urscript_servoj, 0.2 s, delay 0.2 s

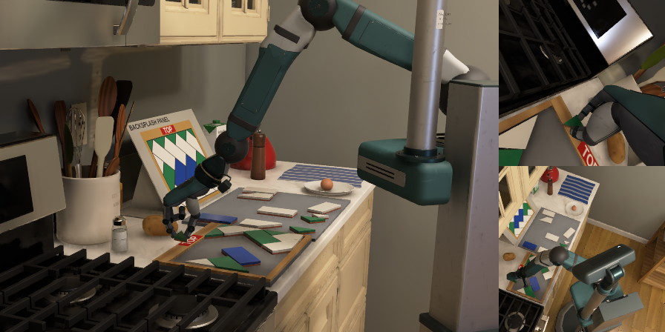R joints -59 55 100 -13 -12, 359 515 70, 12 -5 -99, 36 93 0, 6, tips 15 33 124, 15 63 125, 7 45 63. Torso joints 852. Base. Camera -1108 871 540, 92 -33 -20, -33 -94 3
servoj([-1.0316, 0.9607, 1.7484, -0.2223, -0.2103])
rq_move(239)
set_thumb([0.015, 0.033, 0.124])
set_index([0.015, 0.063, 0.125])
set_middle([0.007, 0.045, 0.063])
set_torso([0.852])
set_base([0.000, 0.000, 0.0000])

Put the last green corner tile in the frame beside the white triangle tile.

servoj([-1.1047, 1.0108, 1.7384, -0.2637, -0.2249])
rq_move(255)
set_thumb([0.015, 0.038, 0.123])
set_index([0.016, 0.056, 0.124])
set_base([0.000, 0.000, -0.0003])
